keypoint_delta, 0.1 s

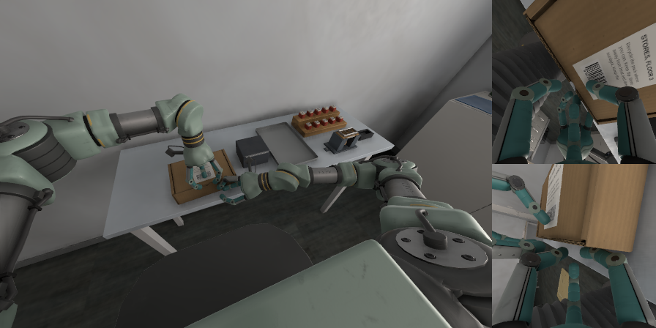R -83 512 328, -89 44 7, 42 89 -16, 22, tips 0 -19 147, 17 9 146, -17 9 147. L -138 459 337, 8 98 -18, -39 19 90, 44, tips 0 30 146, 26 -15 147, -26 -15 147. Base. Head -20 48. Camera 547, 0 74 67, 100 0 0

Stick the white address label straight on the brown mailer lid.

R500500501498496500501504499t500500500i504498501m501500500 L500502499503500493500500501t500500500i500500500m500500500 B500500500
